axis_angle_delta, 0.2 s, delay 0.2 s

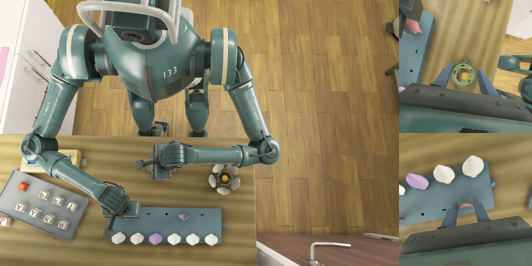R 527 -95 58, 26 0 -96, 0 -100 0, 36. L 354 -10 115, 3 -44 -90, -100 -5 0, 57. Base. Camera 489 152 1087, -26 0 -97, -3 100 0

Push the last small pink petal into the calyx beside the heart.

right position: 0.2 0.4 5.5; rotation: 0.01 -0.08 1.00 7.7; gripper: 3.0
left position: 6.1 5.9 0.7; rotation: -0.05 -0.02 1.00 28.2
base: 0.0 0.0 0.0
